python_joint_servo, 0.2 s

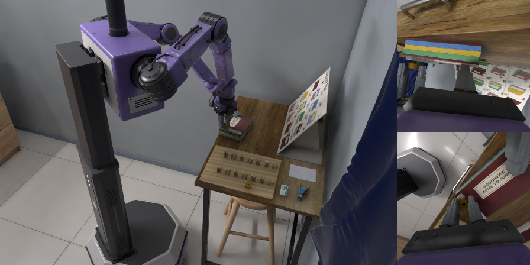R joints 116 -17 11 92 0 -27 129, 468 -88 67, -1 0 -100, 100 -10 -1, 25. L joints 83 0 23 54 79 -49 -128, 578 -41 56, 17 -86 -49, 98 18 1, 0. Torso joints 812. Base. Camera -339 -1093 992, 44 66 -61, 84 -54 1
right.servo_j([2.025, -0.300, 0.195, 1.611, 0.003, -0.465, 2.244])
right.gripper.move(0.025)
left.servo_j([1.446, 0.003, 0.401, 0.939, 1.376, -0.851, -2.233])
left.gripper.move(0.000)
torso.move(0.812)
base.move(0.000, 0.000, 0.000)

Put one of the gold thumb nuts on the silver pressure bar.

right.servo_j([2.023, -0.296, 0.195, 1.604, 0.002, -0.472, 2.243])
right.gripper.move(0.015)
left.servo_j([1.434, -0.007, 0.391, 0.920, 1.369, -0.849, -2.216])
